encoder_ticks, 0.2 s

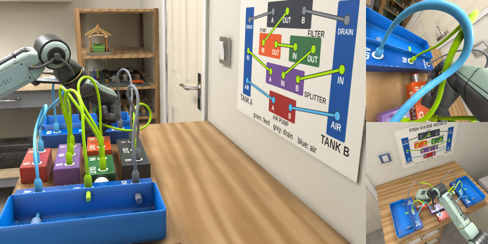R joints -13 33 83 13 -79 -36, 740 207 71, 15 -12 -98, 68 74 1, 0, tips 22 43 127, 25 70 130, 8 53 81, -13 50 71. Torso joints 709. Base. Camera 724 -834 371, 22 94 -25, 97 -23 0
1897,2419,2998,2193,1145,1638,0,22,43,127,25,70,130,8,53,81,-13,50,71,709,0,0,2048

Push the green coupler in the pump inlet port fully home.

1896,2417,2998,2193,1144,1638,14,23,32,130,23,81,131,8,52,90,-13,48,79,709,0,0,2048
